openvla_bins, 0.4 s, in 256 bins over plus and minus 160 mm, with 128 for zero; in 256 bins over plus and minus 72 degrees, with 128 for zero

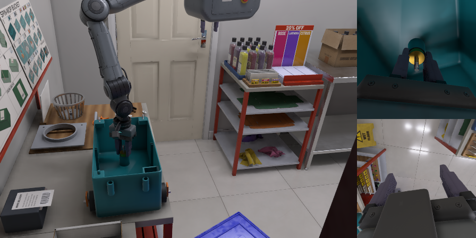R 200 -579 2025, -4 88 48, 86 -22 47, 94. L -223 133 1266, -4 88 48, -95 -18 25, 31. Base. Camera 795, 4 -88 -48

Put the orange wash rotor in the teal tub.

128 128 128 128 128 128 255 128 123 126 128 128 128 109 128 128 128
